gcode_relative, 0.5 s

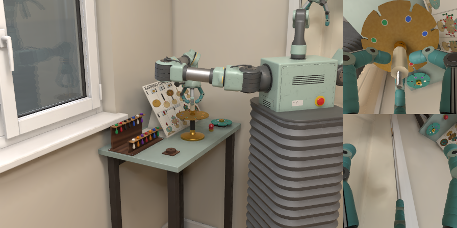R 206 -160 616, 42 0 -91, 65 70 30, 142, tips 0 -82 147, 71 41 147, -71 41 147. L 425 349 183, 0 0 -100, 73 68 0, 33, tips 0 25 133, 21 -12 133, -21 -12 133. Base. Camera -1546 959 729, 93 -24 -28, -25 -97 -2

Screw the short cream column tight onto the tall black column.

T2 G91 G1 X-0.2 Y0.2 Z0.2 A0.0 B0.1 C63.0 S32.8
